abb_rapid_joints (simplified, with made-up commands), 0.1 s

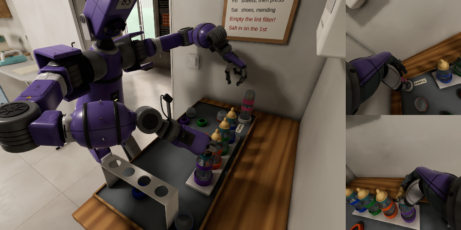R joints 105 54 -93 105 64 -33 84, 567 -89 1078, 6 68 -73, 100 -9 0, 22, tips 15 29 124, 24 63 124, 6 68 126, -10 42 56. L joints 126 68 -97 107 70 -73 52, 527 313 1144, 1 -1 -100, -98 -17 -1, 24, tips 15 -28 124, 24 -66 125, 6 -66 126, -10 -40 66. Torso joints 487. Base. Camera 733 -527 1477, -47 71 -53, 84 54 -2
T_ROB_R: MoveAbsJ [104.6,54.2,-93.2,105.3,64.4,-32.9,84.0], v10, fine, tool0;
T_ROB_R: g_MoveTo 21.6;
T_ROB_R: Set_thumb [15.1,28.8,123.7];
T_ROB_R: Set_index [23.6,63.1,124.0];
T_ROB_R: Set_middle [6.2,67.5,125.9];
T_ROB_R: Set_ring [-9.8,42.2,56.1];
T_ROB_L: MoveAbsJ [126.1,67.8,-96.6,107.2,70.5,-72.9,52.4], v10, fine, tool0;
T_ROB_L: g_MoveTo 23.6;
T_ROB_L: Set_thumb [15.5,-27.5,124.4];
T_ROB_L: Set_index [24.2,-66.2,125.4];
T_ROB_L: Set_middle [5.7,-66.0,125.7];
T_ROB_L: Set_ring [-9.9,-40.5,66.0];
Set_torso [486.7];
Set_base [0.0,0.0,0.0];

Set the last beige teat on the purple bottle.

T_ROB_R: MoveAbsJ [104.6,54.4,-93.2,105.2,64.8,-32.8,83.5], v20, fine, tool0;
T_ROB_R: g_MoveTo 6.9;
T_ROB_R: Set_thumb [14.4,37.6,121.6];
T_ROB_R: Set_index [23.0,62.3,124.1];
T_ROB_R: Set_middle [6.0,60.1,123.3];
T_ROB_R: Set_ring [-9.8,41.9,56.2];
T_ROB_L: g_MoveTo 23.7;
T_ROB_L: Set_thumb [15.6,-27.5,124.5];
T_ROB_L: Set_index [24.1,-66.2,125.4];
T_ROB_L: Set_middle [5.7,-66.6,125.6];
T_ROB_L: Set_ring [-9.9,-40.6,65.8];
Set_base [-0.1,0.1,0.0];
